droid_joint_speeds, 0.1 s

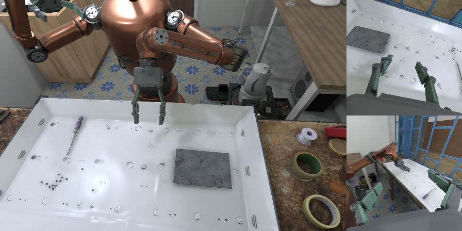R joints 67 56 19 126 -80 83 -3, 450 -113 348, 46 85 -24, 87 -38 32, 138. L joints 78 72 -31 111 -119 96 -123, 693 281 131, 68 12 -73, 17 -98 0, 79. Torso joints 204. Camera 1048 498 682, -57 -20 -80, -26 96 -5

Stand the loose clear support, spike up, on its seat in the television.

[0.00, 0.00, 0.00, 0.00, 0.00, 0.00, 0.00, 0.00, 0.08, 0.00, 0.01, -0.04, 0.04, 0.06, -0.03, 0.43, 0.000]
